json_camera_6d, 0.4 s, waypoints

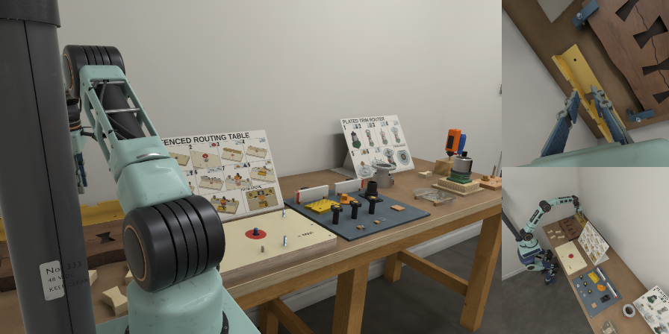R -516 51 1019, -6 88 47, 21 47 -86, 30. Base. Camera 474, 2 -96 -28
{"arm": {"position": [-0.516, 0.051, 1.019], "rotation": [0.976, -0.044, 0.215, 0.210, 0.472, -0.856], "gripper": 0.030}, "base": [0.000, 0.000, 0.000]}

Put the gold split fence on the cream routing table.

{"arm": {"position": [-0.589, 0.070, 1.038], "rotation": [0.876, -0.115, 0.468, 0.461, 0.482, -0.745], "gripper": 0.030}, "base": [0.000, 0.000, 0.000]}
